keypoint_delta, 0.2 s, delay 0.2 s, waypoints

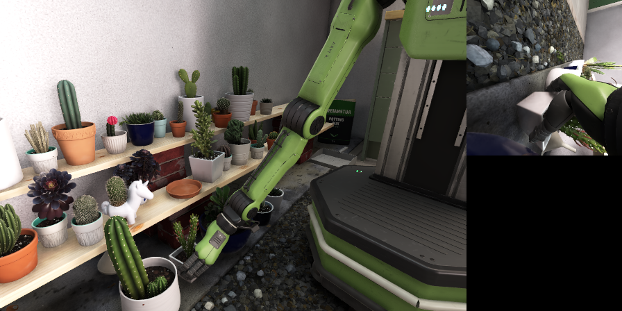R -114 535 592, -65 68 33, -27 20 -94, 80, tips 15 -4 125, 21 93 125, 4 89 125, -12 88 122. Camera 594, 0 34 94, 100 0 0

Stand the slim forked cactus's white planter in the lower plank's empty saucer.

R501501500492502482504495516t501538500i500471498m501485498r500493500
